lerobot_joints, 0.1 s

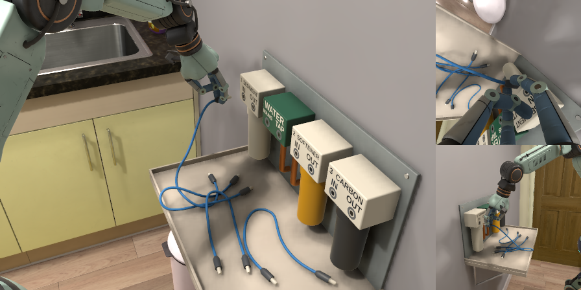R joints -45 32 79 -26 47 51, 498 414 1052, 39 5 -92, 91 13 39, 20, tips 0 28 102, 12 5 148, -13 5 148. Torso joints 285. Camera 270 -487 1564, 20 79 -58, 97 -26 -2
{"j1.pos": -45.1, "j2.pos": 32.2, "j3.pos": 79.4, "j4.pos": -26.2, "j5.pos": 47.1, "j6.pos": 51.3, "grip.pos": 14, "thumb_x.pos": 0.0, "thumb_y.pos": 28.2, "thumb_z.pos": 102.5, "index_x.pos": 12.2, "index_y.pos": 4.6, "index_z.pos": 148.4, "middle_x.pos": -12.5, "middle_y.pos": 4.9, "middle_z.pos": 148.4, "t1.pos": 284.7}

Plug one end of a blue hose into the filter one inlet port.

{"j1.pos": -44.8, "j2.pos": 33.6, "j3.pos": 77.0, "j4.pos": -26.4, "j5.pos": 48.0, "j6.pos": 52.1, "grip.pos": 4, "thumb_x.pos": 0.0, "thumb_y.pos": 28.0, "thumb_z.pos": 102.7, "index_x.pos": -3.6, "index_y.pos": 1.9, "index_z.pos": 141.1, "middle_x.pos": 3.2, "middle_y.pos": 2.1, "middle_z.pos": 141.0, "t1.pos": 284.7}
